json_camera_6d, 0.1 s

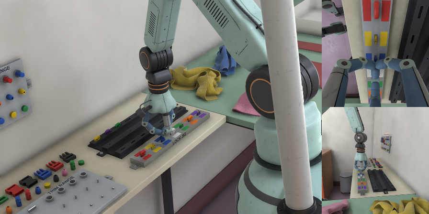R 5 82 1608, 7 88 47, -40 -40 82, 0, tips 0 -8 133, 7 4 134, -7 4 134. Base. Camera 855, -7 -88 -46
{"arm": {"position": [0.005, 0.082, 1.608], "rotation": [-0.916, 0.244, -0.320, -0.396, -0.404, 0.825], "gripper": 0.000, "thumb": [0.000, -0.008, 0.133], "index": [0.007, 0.004, 0.134], "middle": [-0.007, 0.004, 0.134]}, "base": [0.000, 0.000, 0.000]}

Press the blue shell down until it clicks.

{"arm": {"position": [0.005, 0.084, 1.609], "rotation": [-0.915, 0.244, -0.320, -0.396, -0.404, 0.825], "gripper": 0.000, "thumb": [0.000, -0.005, 0.131], "index": [0.003, 0.001, 0.131], "middle": [-0.002, 0.001, 0.130]}, "base": [0.000, 0.000, 0.000]}
